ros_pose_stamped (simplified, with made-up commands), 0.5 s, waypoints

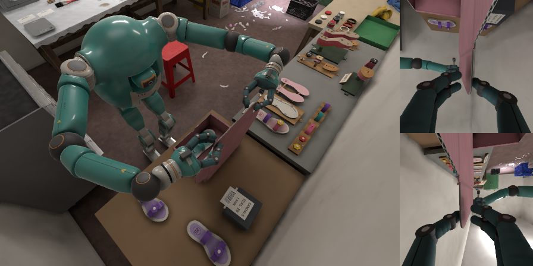R 664 -99 1122, 14 97 -19, -99 14 -3, 14, tips 0 -16 145, 12 16 146, -12 15 147. L 661 106 1122, 19 -96 -21, 98 19 2, 16, tips 0 16 146, 12 -17 147, -12 -17 147. Base. Camera 803 -327 1627, -34 38 -86, 73 68 1
right_pose: {position: {x: 0.6644, y: -0.0992, z: 1.1219}, orientation: {x: -0.513, y: 0.575, z: 0.408, w: 0.489}}
right_gripper: {position: 0.0139}
right_thumb: {thumb_x: 0.0000, thumb_y: -0.0158, thumb_z: 0.1452}
right_index: {index_x: 0.0115, index_y: 0.0158, index_z: 0.1463}
right_middle: {middle_x: -0.0115, middle_y: 0.0146, middle_z: 0.1468}
left_pose: {position: {x: 0.6607, y: 0.1064, z: 1.1219}, orientation: {x: 0.499, y: 0.596, z: -0.396, w: 0.490}}
left_gripper: {position: 0.0158}
left_thumb: {thumb_x: 0.0000, thumb_y: 0.0164, thumb_z: 0.1456}
left_index: {index_x: 0.0115, index_y: -0.0166, index_z: 0.1469}
left_middle: {middle_x: -0.0115, middle_y: -0.0166, middle_z: 0.1469}
base: {forward: 0.0000, left: 0.0000, turn_left: 0.000}

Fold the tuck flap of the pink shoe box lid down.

right_pose: {position: {x: 0.6437, y: -0.0992, z: 1.1199}, orientation: {x: -0.559, y: 0.532, z: 0.406, w: 0.491}}
right_gripper: {position: 0.0000}
right_thumb: {thumb_x: 0.0000, thumb_y: -0.0074, thumb_z: 0.1453}
right_index: {index_x: 0.0115, index_y: 0.0085, index_z: 0.1463}
right_middle: {middle_x: -0.0115, middle_y: 0.0044, middle_z: 0.1469}
left_pose: {position: {x: 0.6398, y: 0.1056, z: 1.1201}, orientation: {x: 0.545, y: 0.551, z: -0.397, w: 0.492}}
left_gripper: {position: 0.0000}
left_thumb: {thumb_x: 0.0000, thumb_y: 0.0070, thumb_z: 0.1455}
left_index: {index_x: 0.0115, index_y: -0.0068, index_z: 0.1469}
left_middle: {middle_x: -0.0115, middle_y: -0.0068, middle_z: 0.1469}
base: {forward: 0.0000, left: 0.0001, turn_left: 0.000}
